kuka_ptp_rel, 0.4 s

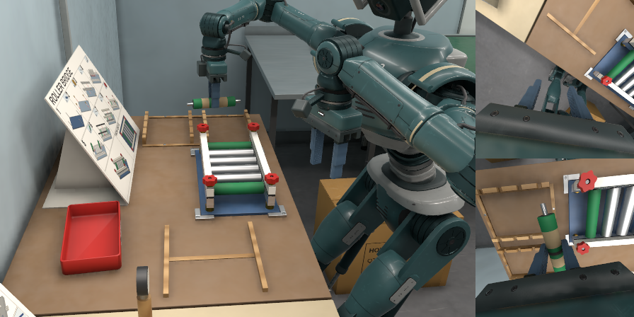R joints 122 64 -116 116 -76 88 49, 396 -290 134, 0 0 -100, 1 100 0, 27. L joints 100 67 -70 131 -67 108 -98, 305 248 202, 0 0 -100, 22 -98 0, 52. Torso joints 351. Base. Camera 702 1028 647, -25 -86 -45, -96 26 3

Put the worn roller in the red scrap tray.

R: PTP_REL {A1 0.00, A2 0.08, A3 -0.01, A4 0.01, A5 -0.02, A6 0.00, A7 -0.05}
R: GRIP(21.2)
L: PTP_REL {A1 0.04, A2 -0.08, A3 0.00, A4 0.01, A5 0.03, A6 0.02, A7 0.10}
SET_base({forward 20.6, left 22.1, turn_left 12.44})
